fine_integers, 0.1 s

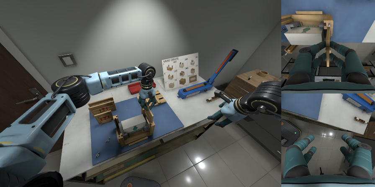R 432 -313 311, 37 -7 -93, 67 -67 32, 67, tips 18 -42 131, 19 41 131, -19 42 131, -19 -41 131. L 491 22 229, -19 -9 -98, 50 -87 -2, 1, tips 19 8 130, 19 -9 131, -19 -9 131, -19 8 131. Base. Camera 134 10 712, 68 10 -72, 14 -99 0
43239,-31286,31094,26479,11490,4603,6714,1831,-4192,13101,1857,4142,13092,-1857,4179,13092,-1857,-4143,13106,49102,2197,22950,29849,7947,-3198,114,1856,821,12990,1857,-913,13075,-1857,-902,13076,-1857,840,13056,0,0,0

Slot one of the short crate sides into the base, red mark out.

43241,-31295,31090,26468,11488,4595,6714,1831,-4172,13102,1857,4222,13087,-1857,4269,13093,-1857,-4216,13102,49130,2162,18887,29845,7961,-3139,0,1856,-1379,11790,1857,2665,10453,-1857,2679,10451,-1857,-2581,10494,0,3,0
